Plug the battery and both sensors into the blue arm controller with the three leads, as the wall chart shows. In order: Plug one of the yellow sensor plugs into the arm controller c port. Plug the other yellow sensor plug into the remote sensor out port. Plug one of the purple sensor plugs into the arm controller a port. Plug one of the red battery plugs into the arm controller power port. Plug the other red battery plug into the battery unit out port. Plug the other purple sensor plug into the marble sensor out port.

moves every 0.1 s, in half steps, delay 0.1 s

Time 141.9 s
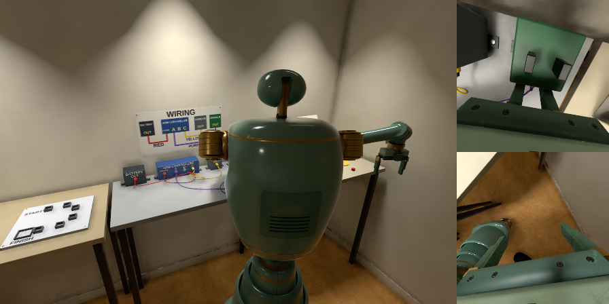C523 R697634503500600500600500498110e628599516 L516652582499600501592501539042e483606518

L522436450500500500540
L528426436500500500540e459484503
L530424429499500501513e450458511
L525426436e453434516
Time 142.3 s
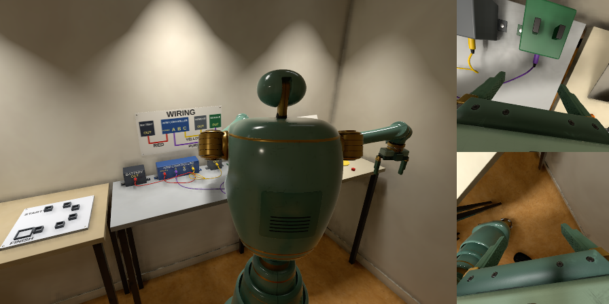C523 R697634503500600500600500498110e628599516 L521639572499600502592500539110e477605518

L519432450e465430516
L511448471
L506468483
L502484493
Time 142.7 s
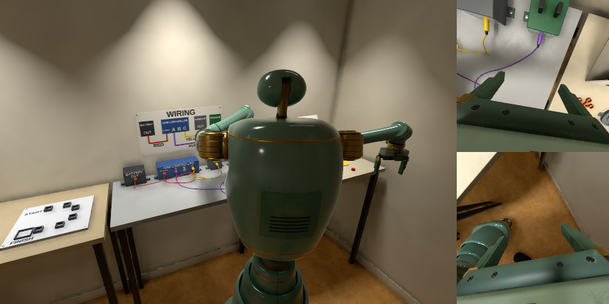C523 R697634503500600500600500498110e628599516 L525627563498600502592501539110e470593521

hold
L500498500499500499500
hold
hold
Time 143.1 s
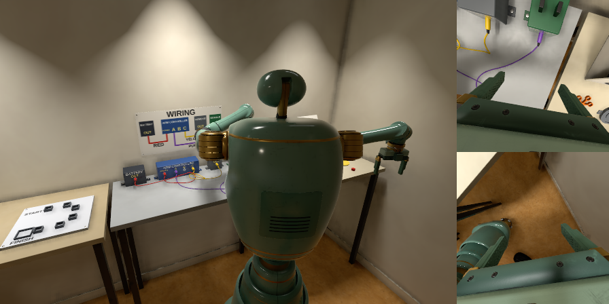C523 R697634503500600500600500498110e628599516 L525625563499600501592501539110e469591521

hold
hold
hold
hold
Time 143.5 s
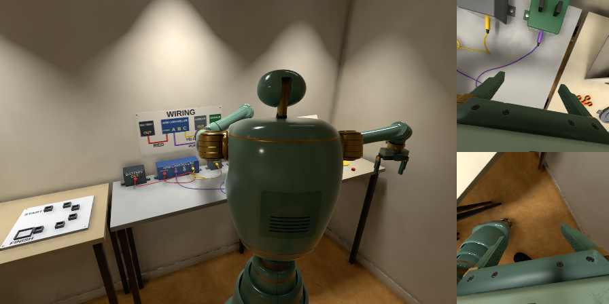C523 R697634503500600500600500498110e628599516 L525626563499600500592501539110e469591521

hold
hold
hold
hold
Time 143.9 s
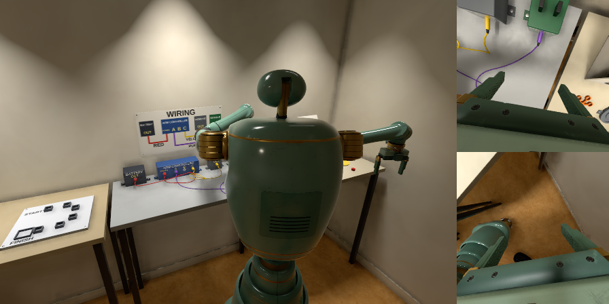C523 R697634503500600500600500498110e628599516 L525626563499600500592501539110e469591521

done
